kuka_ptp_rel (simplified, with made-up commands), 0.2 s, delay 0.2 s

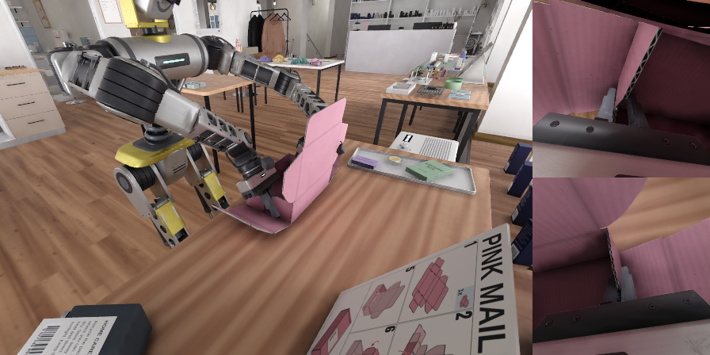R joints 91 15 -128 103 -138 64 -62, 474 -65 804, 57 -5 -82, -10 -100 0, 3. L joints 64 30 -79 76 -100 96 -140, 446 171 804, -29 2 -96, -10 -100 0, 22. Torso joints 405. Base. Camera 726 -516 1231, -45 72 -52, 86 51 -3

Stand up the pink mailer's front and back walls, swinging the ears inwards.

R: GRIP(5.3)
L: PTP_REL {A1 0.92, A2 6.28, A3 3.42, A4 8.81, A5 -0.12, A6 -3.13, A7 2.37}
